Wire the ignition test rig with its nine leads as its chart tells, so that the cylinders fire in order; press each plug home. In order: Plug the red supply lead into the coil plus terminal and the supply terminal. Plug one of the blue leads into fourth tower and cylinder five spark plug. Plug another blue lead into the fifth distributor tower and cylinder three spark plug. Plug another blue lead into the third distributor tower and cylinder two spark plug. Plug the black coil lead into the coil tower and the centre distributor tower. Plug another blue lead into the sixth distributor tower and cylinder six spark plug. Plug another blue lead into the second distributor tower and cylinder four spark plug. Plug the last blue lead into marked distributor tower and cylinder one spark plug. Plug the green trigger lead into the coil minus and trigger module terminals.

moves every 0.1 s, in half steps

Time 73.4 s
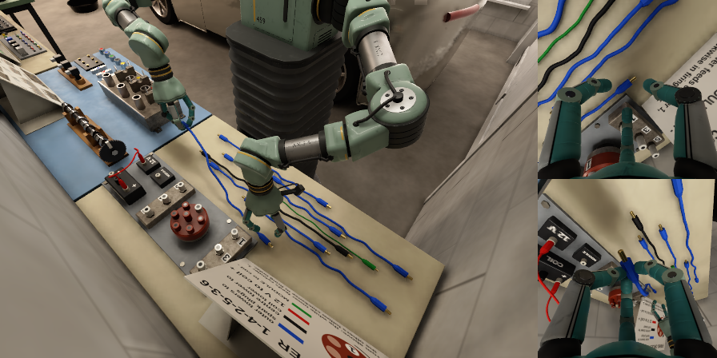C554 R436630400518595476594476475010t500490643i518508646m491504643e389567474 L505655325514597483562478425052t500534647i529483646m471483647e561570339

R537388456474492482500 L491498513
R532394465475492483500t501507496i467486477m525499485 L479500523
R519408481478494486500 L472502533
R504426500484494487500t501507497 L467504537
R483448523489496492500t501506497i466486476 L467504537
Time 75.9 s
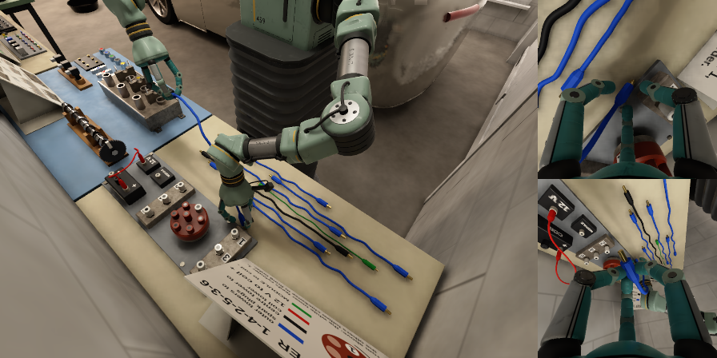C554 R432608405531587461591461486011t500490643i518509646m491505644e385561492 L484666337510597478552476418042t500530647i525486646m475486646e542578341

Rt502504498 L494518511
Rt502503498
Rt502503498 L501500503
Rt502503498
Rt502504499 Lt500495500i496502500m504502500
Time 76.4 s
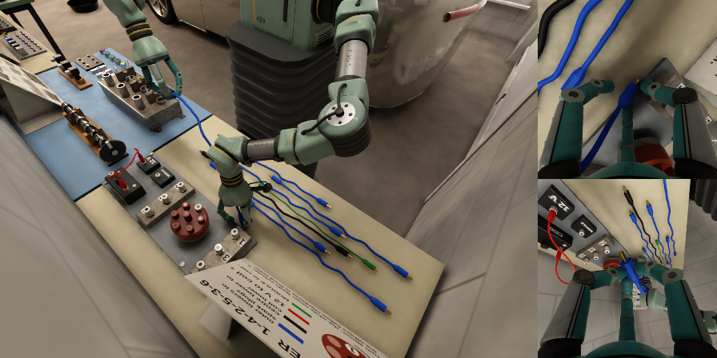C554 R432608405531587461591461486011t500490643i518509646m490505644e385561492 L484668338510597478551476418043t500530647i526485646m475486646e541580342

Rt502504499
Rt502504499 Lt500495500i496502500m504502500
Rt502504498 Lt500495500i496502500m504502500
Rt502504498 Lt500495500i496502500m504502500
Rt502504498 Lt500495500i496502500m504502500
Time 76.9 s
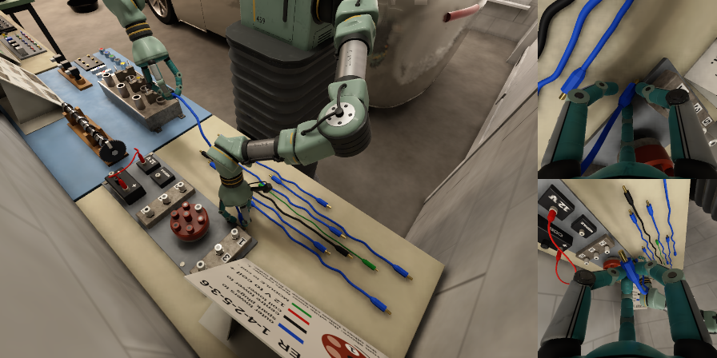C554 R432608405531587461591461486011t500490643i518509646m490505644e385561492 L484668338510597478551476418028t500521647i520489646m481489646e541580342

Rt502503498 Lt500495500i496502500m504502500
Rt502503498 Lt500495500i496502500m504502500
Rt502504498 Lt500495500i496502500m504502500
Rt502504499m524499487 Lt500495500i496503500m504502500
Rt502504499 Lt500494500i496503500m504503500
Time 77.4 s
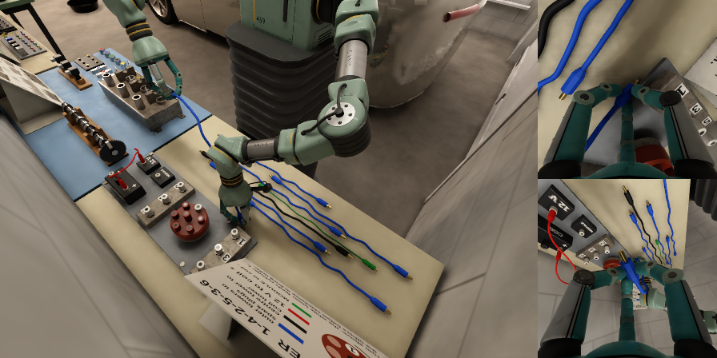C554 R432608405531587461591461486011t500490643i517509646m490505644e385561492 L484668338510597478551476418017t500515647i515491647m485491647e541580342

Rt502504498i465487474m524499486 Lt500495497i495503497m505503497
Rt502504498 Lt500487492i483510489m517510489
Rt502504498 Lt500479486i474515480m526515480
Rt502503498 Lt500477486i472515479m528516479
Rt502503498 Lt500479487
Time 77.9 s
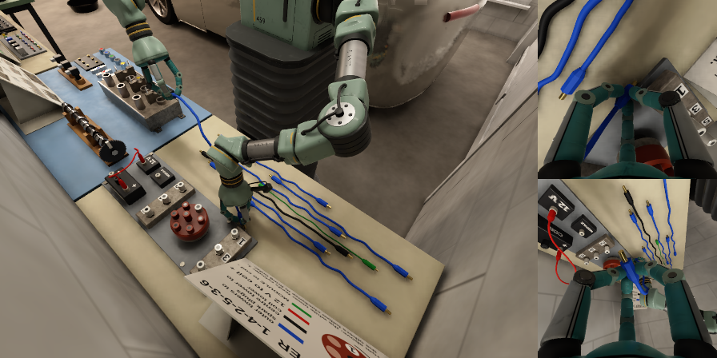C554 R432608405531587461591461486011t500490643i517510646m490505644e385561492 L484668338510597478551476418011t500511645i513494645m488493645e541580342

Rt502503498 Lt500480488i472513481
Rt502504499
Rt502504499
Rt502504499
R502504501500498500500t502504498 L504492502
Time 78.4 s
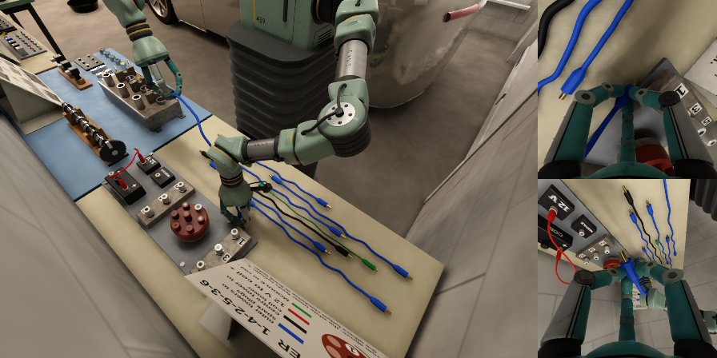C554 R432608405531587461591461486011t500490644i517510646m490505644e385561492 L484668338510597478551476418010t500511645i513494645m488494645e541580342

R504538493t502504498 L508466502502498501500
R507578483501496498500t502504498 L517434502504494502500i471512480m527514480
R509610478502494496500t502504498 L522410500504490505500
R509622475t502504498 L527402501508488506500
R509624475501494498500t502504498 L531400501510484507500
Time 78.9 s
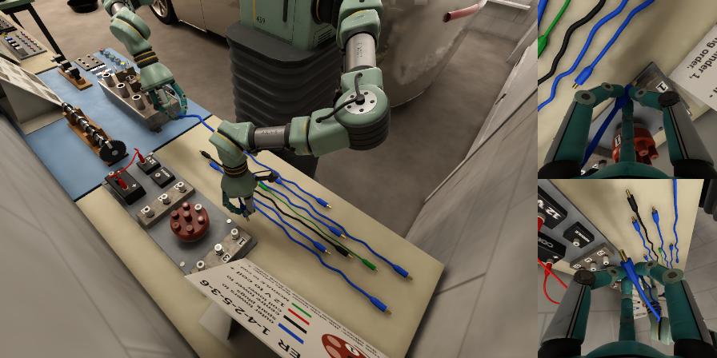C554 R433626401534586463591459489011t500490643i517510646m490505644e386571489 L487654338508598482557480420010t500511645i513494645m488494645e547572340

R509624473501496498500t502504498 L533400502512482506500
R509624473501494498500t502504498 L535402502514480507500
R509622475501496498500t502504498 L537402503514478507500
R508616477501496498500t502504498 L537402503514478507500i471511480m528513480
R508608480501496498500t502504498 L537402503514478507500
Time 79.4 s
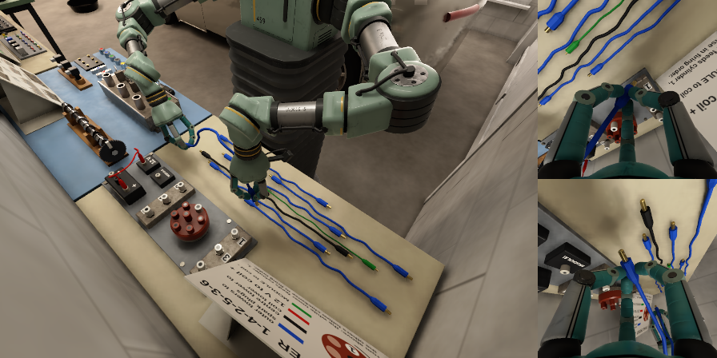C554 R434652395537586466590458492011t500490643i517509646m490505644e392588483 L494634338504600492569491428010t500510645i513493645m488493645e559559338

R506594485t502504498 L535404502514478507500
R506578489500498500500t502504498 L535408502513480509500
R503562495t502504498 L524434501511486506500
R501548498t502503498i473488482m517495490 L514464503
R500530500t501501499i489496495m507500497 Lt500482489i470511480
